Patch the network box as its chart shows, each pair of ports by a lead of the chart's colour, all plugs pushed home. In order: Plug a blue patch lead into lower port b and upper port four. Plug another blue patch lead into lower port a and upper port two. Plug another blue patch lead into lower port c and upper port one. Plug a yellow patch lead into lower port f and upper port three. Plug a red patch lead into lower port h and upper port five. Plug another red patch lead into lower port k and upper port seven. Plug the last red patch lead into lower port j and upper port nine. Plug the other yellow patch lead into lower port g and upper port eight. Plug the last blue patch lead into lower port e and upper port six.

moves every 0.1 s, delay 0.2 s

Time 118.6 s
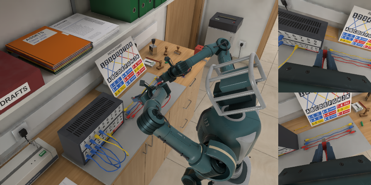C541 R525727537449574544566500575014e615680557 L490728494435564539551499586014e507670404

B491525507
B492522506
B493520506
B495517505
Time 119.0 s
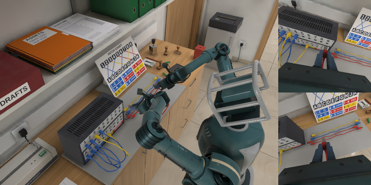C541 R521727522449574543564500577014e610680544 L487728478434565538549499587014e506670389

B496513504
B497509503
B498505502
hold
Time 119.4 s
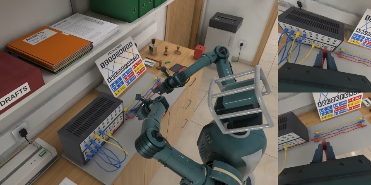C541 R518727514448574542563500578014e607680536 L485728469433565537548499588014e506670379

hold
hold
hold
hold
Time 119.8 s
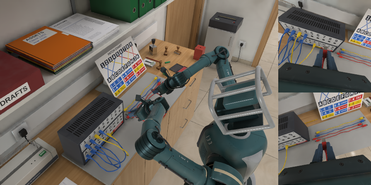C541 R518727513448574542563500578014e607680534 L485728469433565537548499588014e506670377

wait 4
R500499499
hold
hold
hold
R500503499500499500500 L497510502499501499500
R499505498 L493523504498502497500
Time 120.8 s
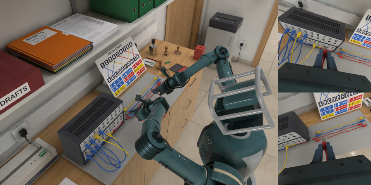C541 R518727513448574542563500578014e607680534 L485728468433565537548499588014e506670377

R497508497500498500500 L488536506498502496500
R496510495500496500500 L485545508497503495500
R496511494500496500500 L484550508496504495500e490527511
R496511494500497500500 L484550508496504495500e492527512
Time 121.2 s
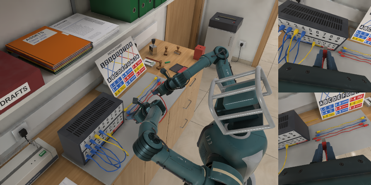C541 R517729512447574541561500579014e606681535 L482737470436568537550500587014e503676379

R497510495500497500500 L485545508497503495500e493527511
R498508496500497500500 L486538507498503496500e494525510
R499506498 L487530507498502498500e497520509
R499505499 L488522508499501499500
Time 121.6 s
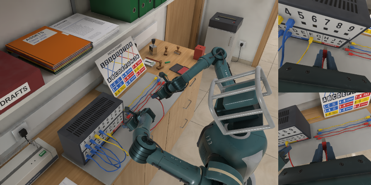C541 R516733509445574539558500582014e604682535 L476756473443574536554501584014e499688385

R499504500 L489514507
L491506506
L494502504
L497500502
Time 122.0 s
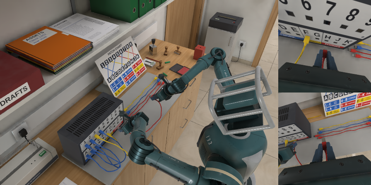C541 R515736509444574538556500583014e603683535 L470769477446577535556501583014e498696388

L499499501
hold
hold
L499500500
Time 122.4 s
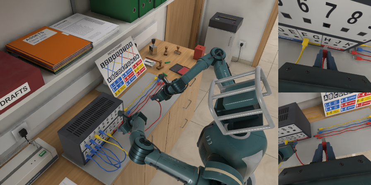C541 R515736509444574538556500583014e603683535 L468769479446577536556501583014e498697389

L497500501
L496500502
L496499503
L496499503
L495500503
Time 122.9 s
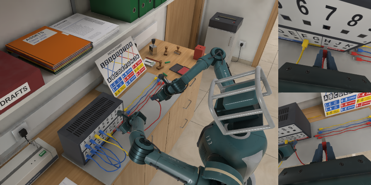C541 R515736509444574538556500583014e603683535 L467769479446577535556501583014e498697390

L495500503
L496500503
L495500503
L494499503
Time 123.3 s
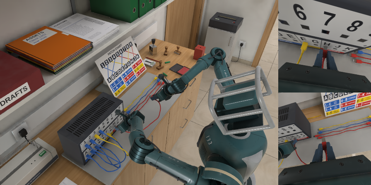C541 R515736509444574538556500583014e603683535 L465769480446577535556501583014e498698391

L493499504
L493499504
L492500505
L491500506
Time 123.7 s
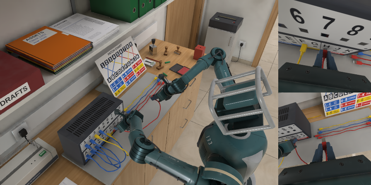C541 R515736509444574538556500583014e603683535 L464769481447577535556501583014e499699392

L490500506
L492500505
L491500505
hold
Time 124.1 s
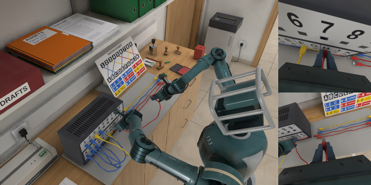C541 R515736508444574538556500583014e603683535 L462769482447577535556501583014e499700393

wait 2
L495500503
L497500501502500501510
L498500501502500501508
hold
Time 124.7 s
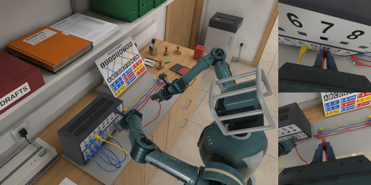C541 R515736509444574538556500583014e603683535 L462769482447577535556501583014e499700393

hold
L500498500
L506490496
R499500498 L514479492e500480490
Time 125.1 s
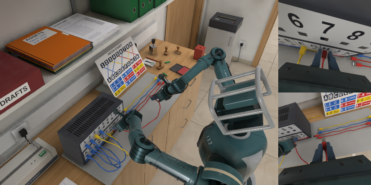C541 R515736509444574538556500583014e603683535 L462769482446576536556500583022e499700392

R498500497 L523466486e501469484
R496500496 L529458481e503464479
R494500493 L528455476
R489501489499500499500 L524456471500499500500
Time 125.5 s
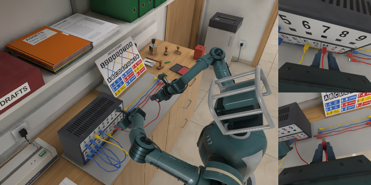C541 R515736508444574538556500583014e602682535 L468760479446576536556500583022e499692388

R479501479499499498500 L510462461500498500500
R469501469498499498500e457487479 L495471452500496501503
R463501463498500497500e452486472 L481481446501495501500
R461502460498499497500e451491469 L474487445501495501500e501496447
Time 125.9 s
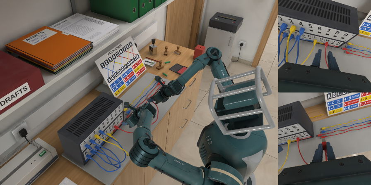C541 R509736503445575537556500583014e594680532 L477741465445576536554500584022e500678373

R460502459498499497500e453497467 L472490445501495502500e504500447
R460501459497499498500e456501465 L472490446501495502500e506503449
R460501460497499498500e459504464 L472490446501495501500e509507450
R460501460498499497500 L472490445501494502500e511509452
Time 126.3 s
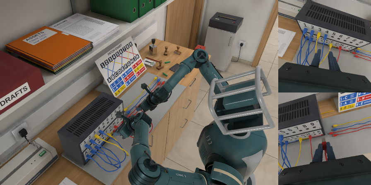C541 R492737485449579534555500583014e572676518 L467734442441573533548500588025e501676350

R460502459498499497500 L473491445500494502500e513512455
R460502461498500498500 L473490447500495502500e514513459
R463506468498500498500 L476491454501496501500e514512466
R467511477 L481493463501496501500
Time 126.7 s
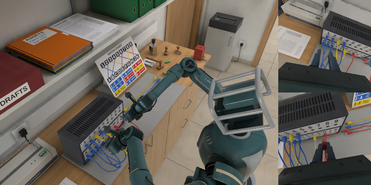C541 R474738467453583531554500584014e555679500 L455729417436571529541499591025e505680328

R474518491499499500500 L488496478
R481523503 L495499491
R485519509500500500500
R489510508
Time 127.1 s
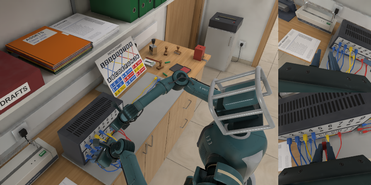C541 R460743456455585529554500584014e544687485 L446726401434570527536499593025e510685316

R493503505
R497501503
R498500502
hold
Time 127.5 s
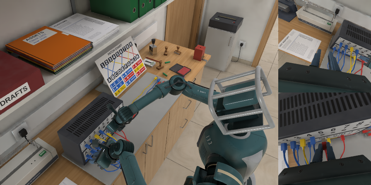C541 R455748459455585528554500584014e542692484 L446726401433570527536499593025e511685316

hold
hold
R499499501
R497499502
R496499502
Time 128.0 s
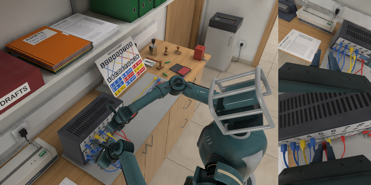C541 R454748459455585528554500584014e542692484 L446726401433570527536499593025e511685316

R496499502
R496500503
R495500504
R495500504
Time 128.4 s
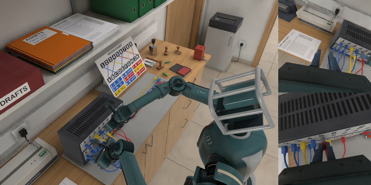C541 R453748460455585528554500584014e542693483 L446726401433570527536499593025e511685316

R494500504501501501500
R494500505
R494500505
R493500506
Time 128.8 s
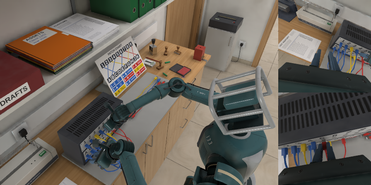C541 R451748461455585529554500584014e541694482 L446726401433570527536499593025e511685316

R491500507
R490500509
R491500508
hold
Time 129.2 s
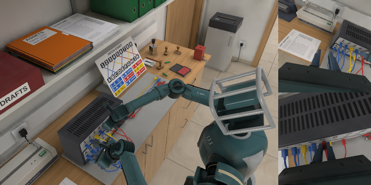C541 R450748462456585529554500584014e541695480 L446726401433570527536499593025e511685316

R492500507 L498501501
hold
hold
R495500505
R497500504501500502511
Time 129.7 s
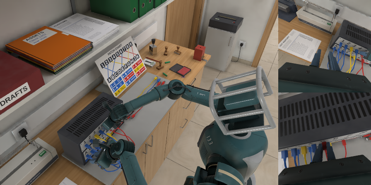C541 R450748462457585528554500584014e540696480 L446726401433570527536499593025e511685316

hold
hold
R497500503
hold
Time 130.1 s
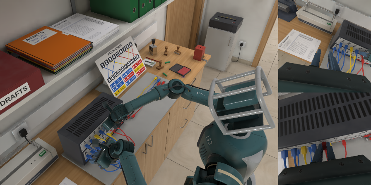C541 R450748462456585529554500584014e540695480 L446726401433570527536499593025e510685316

R499501501500500501500
R500498501 L500500500500499500500
R505488498 L500500500500495500500
R512477494 L501500501500491500500
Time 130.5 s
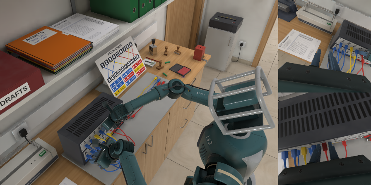C541 R449748463455585529554500584025e541695481 L446726401433570526536499593025e510685316

R523464493500501500500 L505500502499484500500
R533459499500504500500 L511500505499479499500
R541469516500507500500 L521499511499479497500
R546484533500510500500 L531500516500480495500e494477538
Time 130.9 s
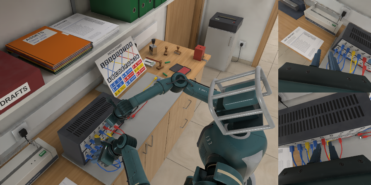C541 R457736460455584530556501583025e544688484 L447726401430570513518499598025e509682321

R547493542500512500500 L536501519500481495500
R547497545500513499500 L538501519500482494500
R547498546500513499500e535488536 L538501518501482494500
R547498546500513499500e538490534 L538501518501482494500
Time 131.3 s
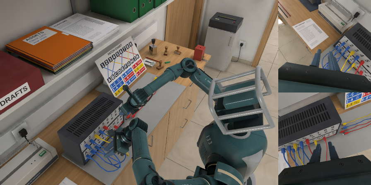C541 R477729475459584536568501574025e555676500 L461726408434575492488500599025e506673336

R547499546500513499500e539494533 L539501519501482494500
R546499546500512499500 L537500519502483494500
R546499545500512499500 L536501518502483494500
R543499542500512499500 L534501517502484495500
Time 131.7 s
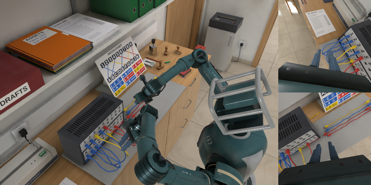C541 R497728495467584543580501560025e572672515 L478727416445580477461500592025e506667353

R532499532501510500500 L526500513502488497500
R521499521501506500500 L517500508501492498500
R511500510500503499500 L508501503
L502501501501499499500
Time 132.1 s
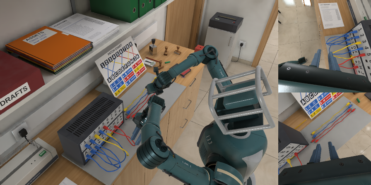C541 R513727511473584548588501547025e588674526 L492727423456584469442500582025e507665365

hold
hold
hold
hold
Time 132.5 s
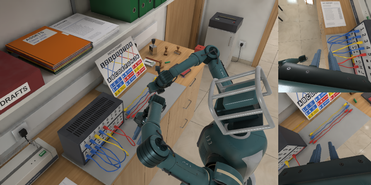C541 R515727512474584548589501546025e591675528 L493727423458585468440500580025e507665367

B502497496
B504491490
R500501502 B507485483
B510479476
B513474470
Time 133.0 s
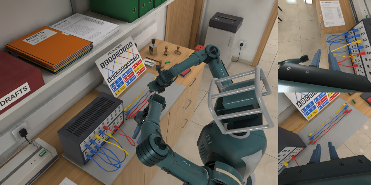C541 R516727515475584549590501544025e592675530 L493727426457585469442500581025e507665370

B514470466
B515468463
B516466461
B516465460
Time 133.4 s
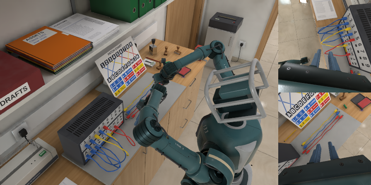C541 R526727535480584551593501536025e603675543 L495727448455585473449500586025e504665391

B516466462
B515468463
B514471466
B512475471
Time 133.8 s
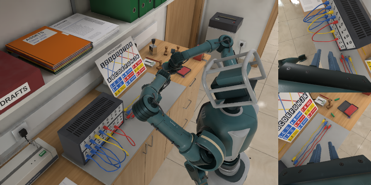C541 R542727561486584553597501525025e620675559 L501727479452585479460500592025e502665420

B510480477
B507485483
B504491490
hold
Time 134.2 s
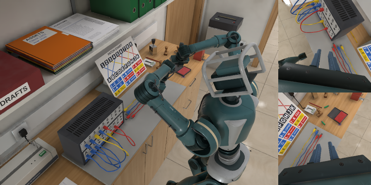C541 R556727578491584554599501516025e633675569 L508727500450585483468500595025e504665442

hold
B500500500
hold
hold
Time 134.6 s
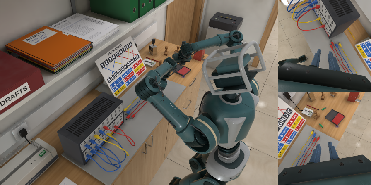C541 R559727581492584554599501514025e636675571 L509727504450585484470500595025e504665446

hold
hold
hold
hold
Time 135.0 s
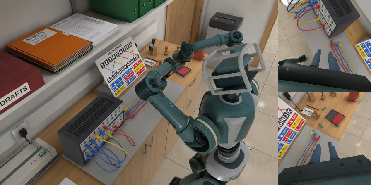C541 R559727581492584554599501514025e636675571 L509727504450585484470500595025e504665446

hold
R494510501499505500500 L496510504500496500500
R487521503498510500500 L492521510500490500500
R478533505497515499500 L487533516499485500500
R473541506496519500500 L483541519499482501500
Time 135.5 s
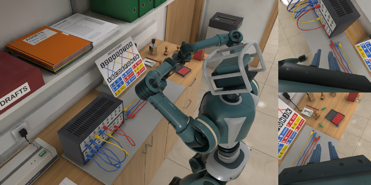C541 R559729581493584554599501511025e634675571 L509729505450585483468500595025e504666447

R471546506496522500500 L481546521500479501500
R471547507496522501500 L482547522500479501500
R470548507496523502500 L482548522500479501500
R471546507496522502500 L482547521500479501500
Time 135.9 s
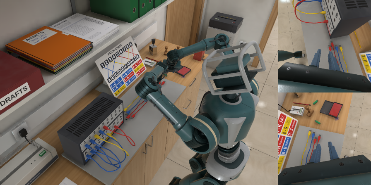C541 R548745584508587548599500483025e615682571 L502746513456584469444501583025e504677461

R475540505497518501500 L484541518500482501500
R480534503498514501500 L488535514500486500500
R489525502499508502500 L493525508500492500500
R496517501500504501500 L497518503
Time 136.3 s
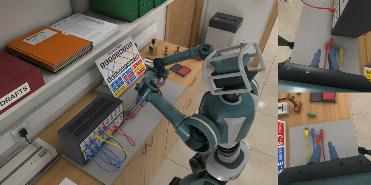C541 R535765587521590538588499452025e596696567 L494766522467584457421500561025e508695475

R499509501 L499510501
R499505500 L500505500
L500502500
hold
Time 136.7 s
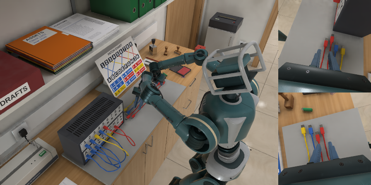C541 R532774587524590535583500445025e591703564 L492774525470584454417501555025e510703478

hold
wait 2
R501500501
hold
hold
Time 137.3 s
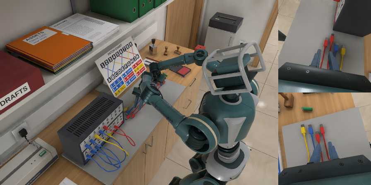C541 R532774587523590536584500445025e591703564 L492775525470584454417500556025e510703478

hold
R502507501502499499493e496500498 L497507495498499502495
R505514502504499497500 L494514490495499504500
R504514502504500497500 L495515491496500503500
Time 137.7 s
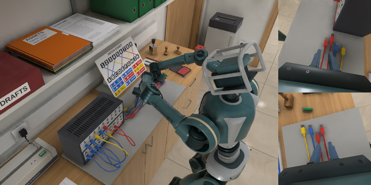C541 R532775588523590536584500445024e591703565 L492775524470584454417500556025e510703478

R503511503 L497512494
R502509503501500500500 L498510496499500501500
R502509502 L498509497
R501506501 L499505499500500500500
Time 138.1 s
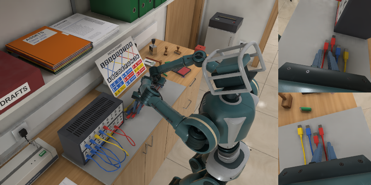C541 R534780589526588540584500446018e590705564 L490781521467580450417500555020e510707479

hold
hold
R501501501500500500518 L500500500500500500519
R501500501 L500499500
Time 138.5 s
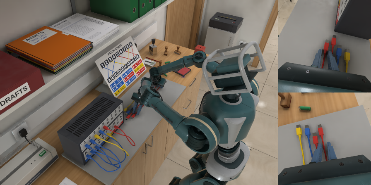C541 R534782589526588541584500446017e590706564 L490783520466580450417499555020e510708479

hold
hold
R500500500499500500485 L500500500500500500482
hold
